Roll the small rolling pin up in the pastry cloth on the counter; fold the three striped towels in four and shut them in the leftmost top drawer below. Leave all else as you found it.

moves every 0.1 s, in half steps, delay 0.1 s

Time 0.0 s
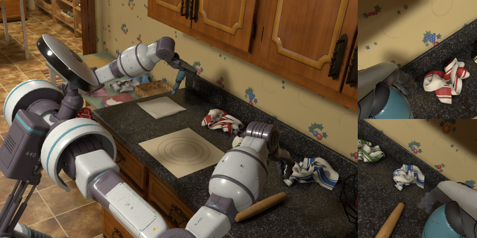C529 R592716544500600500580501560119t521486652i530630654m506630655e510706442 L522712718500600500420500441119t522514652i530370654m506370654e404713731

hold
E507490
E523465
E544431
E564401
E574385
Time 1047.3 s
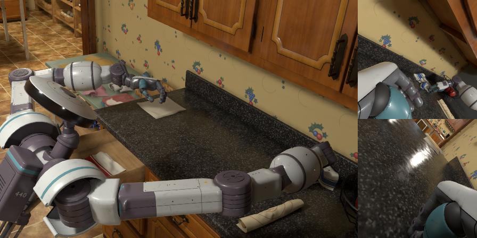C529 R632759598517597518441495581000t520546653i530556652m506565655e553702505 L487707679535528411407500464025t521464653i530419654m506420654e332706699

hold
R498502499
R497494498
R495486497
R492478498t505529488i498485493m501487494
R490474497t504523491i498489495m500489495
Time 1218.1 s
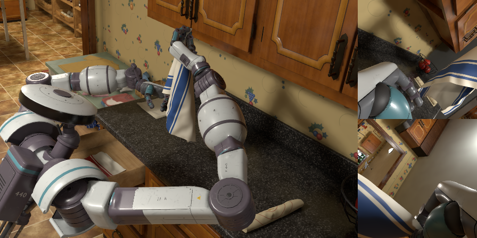C529 R514616624514461591407462498000t520548654i530563655m506559653e546685470 L489709664502524403400500497026t522465653i530419655m506419654e350712704

hold
hold
hold
hold
hold
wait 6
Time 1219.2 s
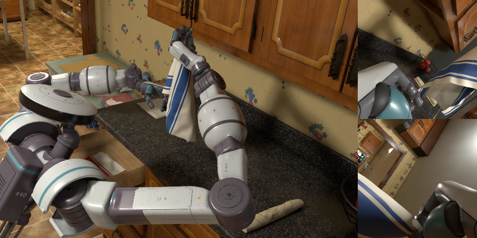C529 R514616624514461591407462498000t520548654i530563655m506559653e546685470 L489709664502524403400500497026t522465653i530419655m506419654e350712704

hold
hold
hold
hold
hold
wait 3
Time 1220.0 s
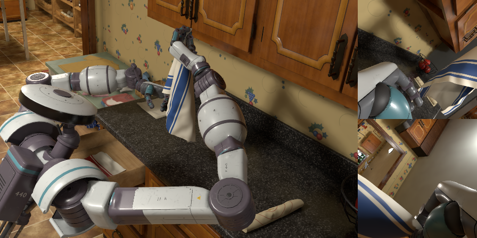C529 R514616624514461591407462498000t520548654i530563655m506559653e546685470 L489709664502524403400500497026t522465653i530419655m506419654e350712704

hold
hold
hold
hold
hold
hold
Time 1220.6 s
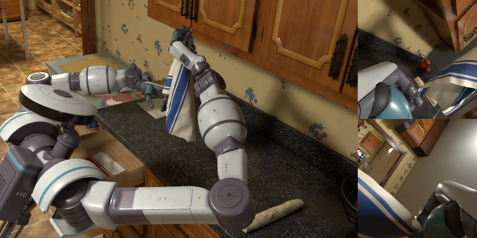C529 R514616624514461591407462498000t520548654i530563655m506559653e546685470 L489709664502524403400500497026t522465653i530419655m506419654e350712704

hold
hold
hold
hold
hold
